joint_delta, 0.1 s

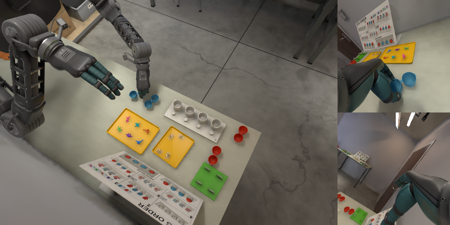R joints 48 13 -27 121 3 -98 30, 586 -118 522, 50 1 -87, 87 0 50, 96, tips 15 -12 123, 21 106 124, 4 106 125, -13 107 122. L joints 1 24 -24 102 45 -62 -29, 430 115 39, -9 -8 -99, -61 79 0, 22, tips 15 -21 124, 15 -72 125, 6 -43 66, -10 -41 59. Torso joints 470. Base. Camera 929 -287 995, -29 35 -89, 85 53 -7

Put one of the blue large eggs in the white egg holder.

Rt500500500 L504502502511500489509485t500493499i501506499m500500499r500500500
